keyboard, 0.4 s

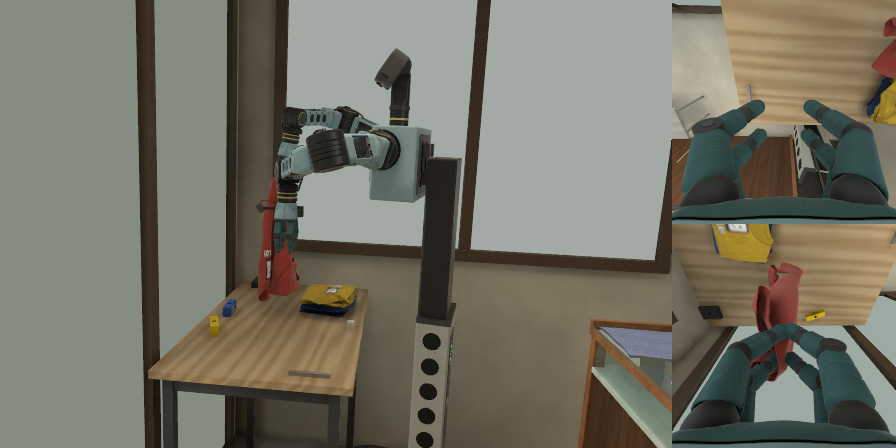R -175 149 1810, -14 99 1, -10 0 -99, 0, tips 18 -2 131, 19 7 133, -19 8 132, -19 -9 133. L -135 318 1502, 0 100 -1, 10 1 100, 39, tips 19 28 131, 19 -28 131, -19 -28 131, -19 28 131. Base. Camera 1450, 1 16 99, 100 -4 0

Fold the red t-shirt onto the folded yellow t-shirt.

R> a23 w9 e1 L> d1 B -23 -8 1.2
